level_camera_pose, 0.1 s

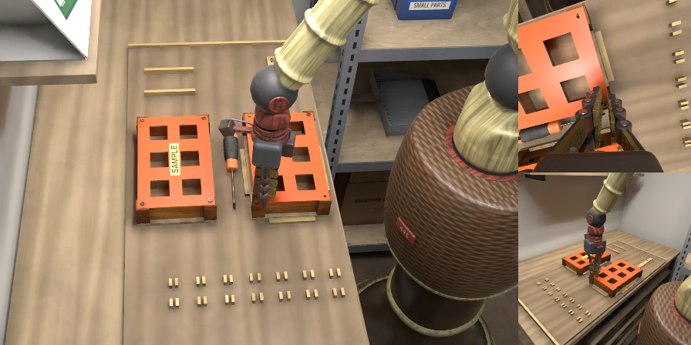R 71 1118 921, 0 100 0, -14 0 -99, 8. Base. Camera 1208, 4 75 66, 100 -5 0
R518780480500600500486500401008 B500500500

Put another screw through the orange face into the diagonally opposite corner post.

R517780480500600500449500414006
